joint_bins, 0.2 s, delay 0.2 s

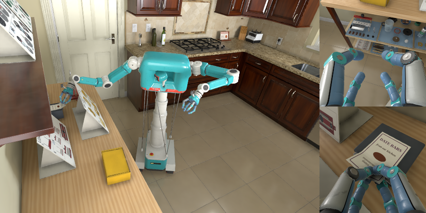R joints 1 46 52 76 -124 68 -72, 373 -790 94, 75 -22 -62, -64 -47 -61, 0, tips 0 -6 122, 7 0 122, 0 7 122, -8 0 123. L joints 76 75 -77 125 -123 32 -4, 494 160 202, 57 -57 -59, -22 -80 56, 45, tips 0 29 123, 29 0 123, 0 -29 123, -29 0 123. Torso joints 478. Base. Camera 1734 -92 1029, -83 4 -55, -1 100 9

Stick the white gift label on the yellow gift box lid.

135 131 138 121 136 131 138 0 128 127 129 129 128 129 128 129 129 126 128 129 128 128 128 128 129 128 128 92 128 128 128 128 128 128 128 128 128 128 128 128 127 128 128 128
